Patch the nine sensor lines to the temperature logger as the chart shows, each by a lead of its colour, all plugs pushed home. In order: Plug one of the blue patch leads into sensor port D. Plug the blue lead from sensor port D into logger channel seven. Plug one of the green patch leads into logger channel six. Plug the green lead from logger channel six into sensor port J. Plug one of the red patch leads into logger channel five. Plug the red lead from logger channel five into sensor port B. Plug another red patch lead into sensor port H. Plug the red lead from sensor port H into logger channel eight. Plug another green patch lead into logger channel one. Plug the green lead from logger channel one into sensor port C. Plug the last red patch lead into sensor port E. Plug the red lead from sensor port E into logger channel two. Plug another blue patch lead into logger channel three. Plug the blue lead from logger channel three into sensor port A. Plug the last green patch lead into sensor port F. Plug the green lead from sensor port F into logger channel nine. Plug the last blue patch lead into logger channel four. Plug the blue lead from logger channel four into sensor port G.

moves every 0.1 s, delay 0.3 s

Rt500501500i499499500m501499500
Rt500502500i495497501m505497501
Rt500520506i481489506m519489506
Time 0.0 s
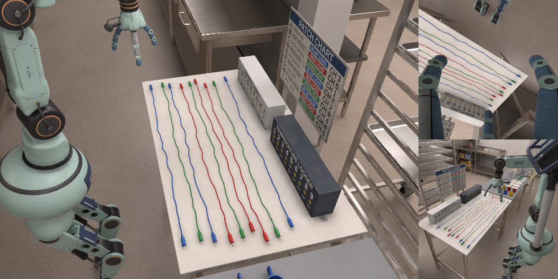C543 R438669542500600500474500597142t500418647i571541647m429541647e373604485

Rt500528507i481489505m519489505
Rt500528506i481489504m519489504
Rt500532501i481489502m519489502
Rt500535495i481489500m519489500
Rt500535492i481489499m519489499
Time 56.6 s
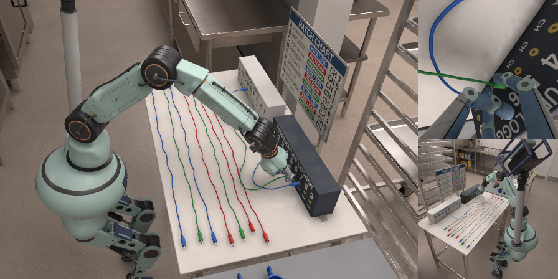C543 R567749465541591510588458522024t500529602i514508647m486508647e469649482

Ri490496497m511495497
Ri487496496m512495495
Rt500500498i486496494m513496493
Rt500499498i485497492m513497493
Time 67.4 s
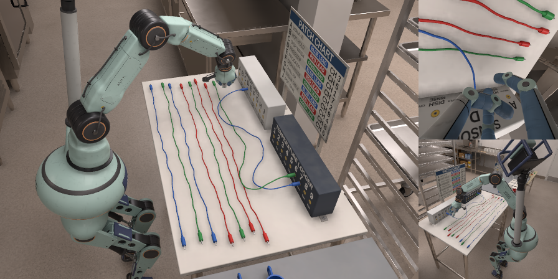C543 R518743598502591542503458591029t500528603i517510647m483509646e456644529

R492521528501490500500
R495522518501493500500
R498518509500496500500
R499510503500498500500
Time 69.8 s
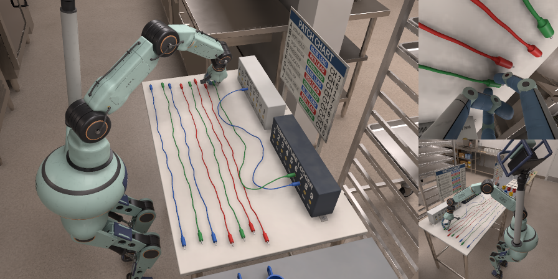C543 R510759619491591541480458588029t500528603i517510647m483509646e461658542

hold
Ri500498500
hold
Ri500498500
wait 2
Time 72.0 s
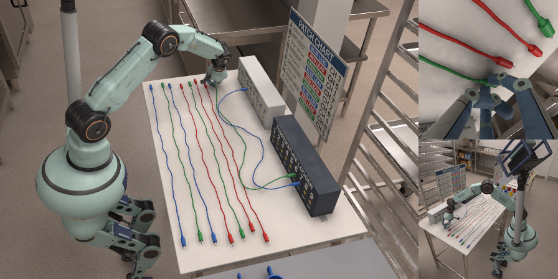C543 R510759619491591541480458588017t500528602i511501643m490500642e461658542

hold
R500491500500501500500
R500480500500502500500
R499471500500503500500
R500469499500504500500
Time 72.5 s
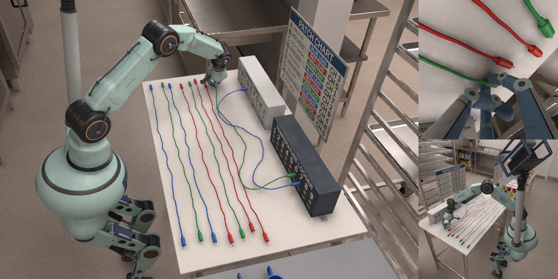C543 R510759619491591541480458588017t500528601i512502643m490500642e461658542

R502468494500506500500
R504470487500509501500
R508481477500513500500
R511494469500516500500
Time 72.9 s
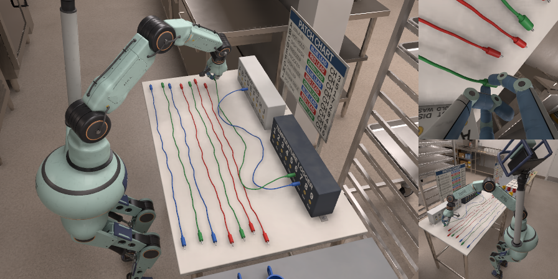C543 R510747619493591542485458589017t500528601i512502643m490500642e457650539

R512499465500518500500
R512500464500518500500
R512501464500518500500
R512501464500518500500
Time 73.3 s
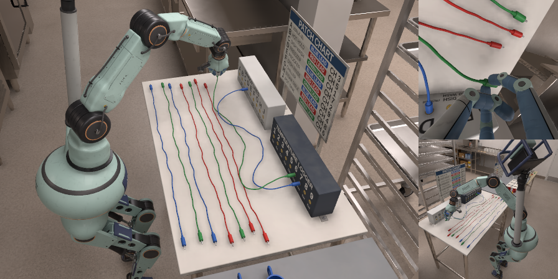C543 R514740608502590543504457590017t500528601i512502643m490500642e453642530

R512500465500518500500
R512500466500518500500
R513500465499518500500
R513501465499518500500
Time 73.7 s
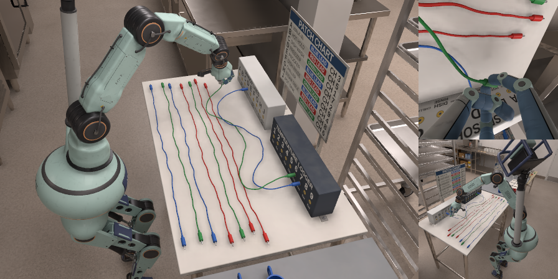C543 R520740592514590541528457585017t500528601i512502643m490500642e450637523

R512500465500518500500
R512500464500518500500
R512500464500518500500
R512501465499518500500
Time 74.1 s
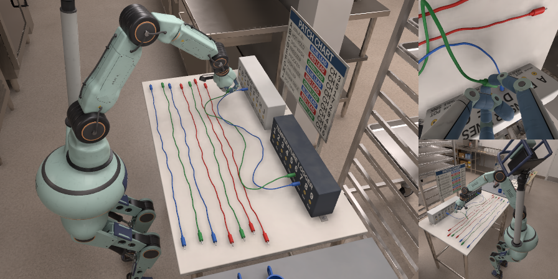C543 R525740576524590536551457574017t500528601i512502643m490500642e448634517

R513501465499518499500
R512500466500518499500
R513500466500518500500
R514503468500518500500
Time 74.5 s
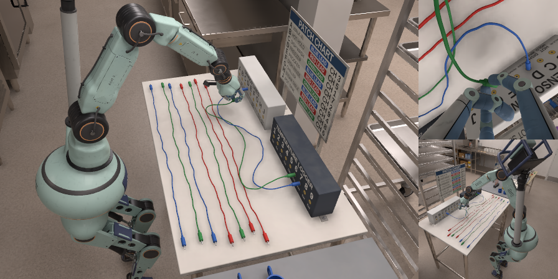C543 R531740560533590528569457557017t500528601i512502643m490500642e447632513

R519508477500516500500
R522513487499513500500
R521513495499509500500
R515511500500505499500
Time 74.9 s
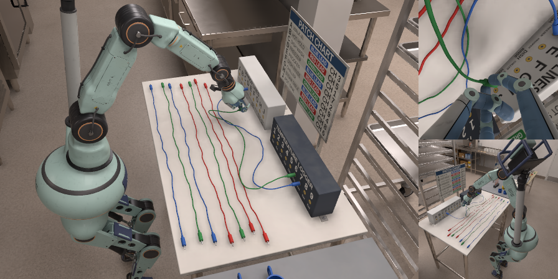C543 R537741546540590519582456536017t500528601i512502643m490500642e449632511

R507506501500503499500
R502501501
hold
hold
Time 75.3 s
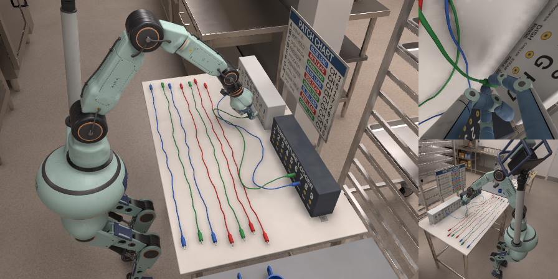C543 R545746544542590513586456526017t500528601i512502643m490500642e454637513

hold
R504504501500499500500
R508506501500499499500
R509505501500499499500
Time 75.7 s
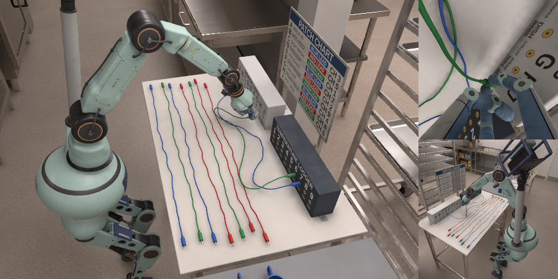C543 R545746544542590513586456526017t500528601i512502643m490500642e454637513

R508503502
R507501502
R507500502
R507500501
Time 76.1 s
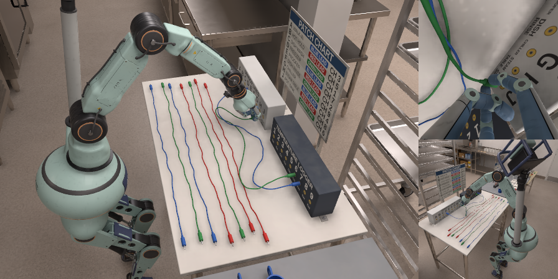C543 R549749545543589514585455527017t500528601i512502643m490500642e457639513

R506500501
R506500502
R506500502
R505500501
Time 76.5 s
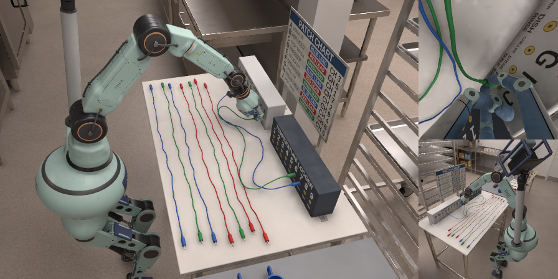C543 R551749545543590513585455527017t500528601i511501643m490499642e459641514

hold
R501500500
R499500500
hold
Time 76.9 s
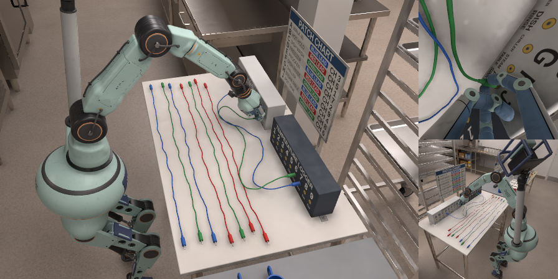C543 R553749545543589514585455527017t500528601i511501642m490498642e460641514

hold
Ri501503498m498503499
Rt500500501i508504499m492504499
Ri508504499
Rt500500502i508504499m492504499
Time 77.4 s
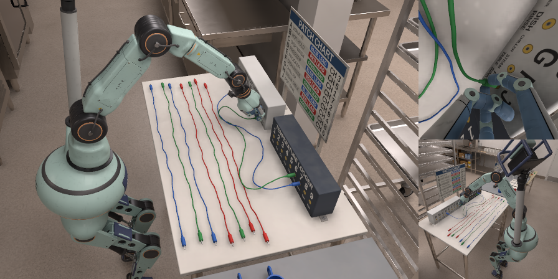C543 R552749545543589514585455527017t500528601i512501643m490499642e459641514

Rt500500501i505505502m494506503
Ri500504504m499506505
Rt500500498i495502503m503504503
Ri495501503m503502503
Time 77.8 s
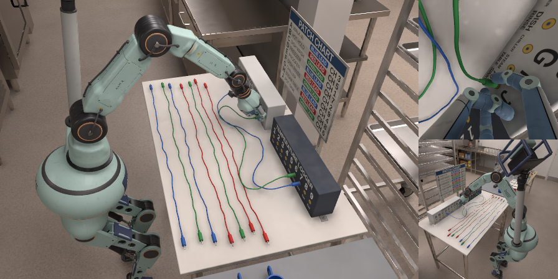C543 R552749545543589514585455527029t500528602i520506641m482503640e459641514

Ri497500502m502501502
hold
Ri500500501
Rt500500501m501500500
